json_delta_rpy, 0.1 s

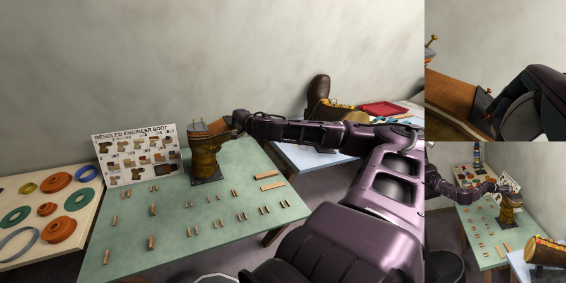R 516 -376 344, 52 -14 -84, 82 -22 54, 0, tips 18 37 67, 14 45 106, 5 37 63, -9 34 56, -19 32 50. Base. Camera 123 -45 681, 66 -38 -65, -50 -87 0

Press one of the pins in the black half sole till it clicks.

{"arm": {"position": {"x": -0.3, "y": -0.1, "z": -3.3}, "index": {"index_x": 1.2, "index_y": -4.9, "index_z": -0.7}}}
